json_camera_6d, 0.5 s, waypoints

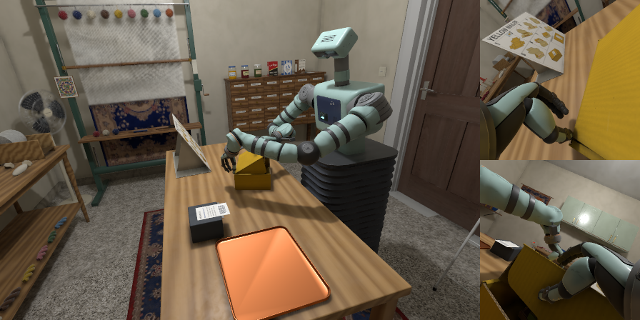R 96 -33 1163, -42 88 -22, -79 -47 -39, 60, tips 16 3 105, 17 73 105, 4 77 105. L -46 47 1146, 18 88 44, 74 18 -65, 20, tips 5 -10 103, 17 -41 102, 4 -44 104. Base. Camera 576, -6 -92 -39
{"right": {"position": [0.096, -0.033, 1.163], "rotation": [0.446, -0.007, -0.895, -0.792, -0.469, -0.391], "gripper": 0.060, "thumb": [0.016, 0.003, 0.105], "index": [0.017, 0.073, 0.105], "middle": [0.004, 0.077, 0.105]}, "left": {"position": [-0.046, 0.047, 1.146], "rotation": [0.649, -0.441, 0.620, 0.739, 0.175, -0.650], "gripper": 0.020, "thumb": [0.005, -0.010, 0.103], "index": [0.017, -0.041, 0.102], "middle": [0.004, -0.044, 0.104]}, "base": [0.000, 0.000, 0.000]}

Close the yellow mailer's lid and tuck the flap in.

{"right": {"position": [0.094, -0.031, 1.165], "rotation": [0.396, 0.007, -0.918, -0.801, -0.487, -0.349], "gripper": 0.057, "thumb": [0.013, 0.006, 0.105], "index": [0.017, 0.073, 0.105], "middle": [0.004, 0.076, 0.105]}, "left": {"position": [-0.045, 0.062, 1.155], "rotation": [0.645, -0.456, 0.613, 0.747, 0.205, -0.633], "gripper": 0.005, "thumb": [0.013, -0.026, 0.103], "index": [0.017, -0.043, 0.103], "middle": [0.004, -0.046, 0.104]}, "base": [0.000, 0.000, 0.000]}
